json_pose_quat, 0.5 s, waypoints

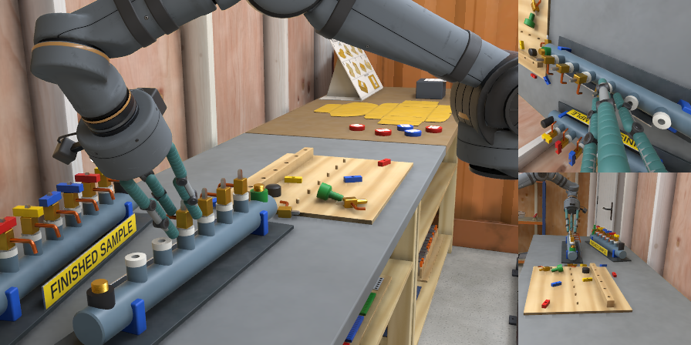R 611 120 116, -3 -58 -81, -85 44 -28, 33. Base. Camera 179 806 397, 39 -88 -27, -92 -40 -2
{"arm": {"position": [0.611, 0.120, 0.116], "rotation": [0.163, 0.461, -0.832, 0.261], "gripper": 0.033}, "base": [0.000, 0.000, 0.000]}

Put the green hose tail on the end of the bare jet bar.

{"arm": {"position": [0.605, 0.107, 0.171], "rotation": [0.155, 0.528, -0.802, 0.231], "gripper": 0.053}}
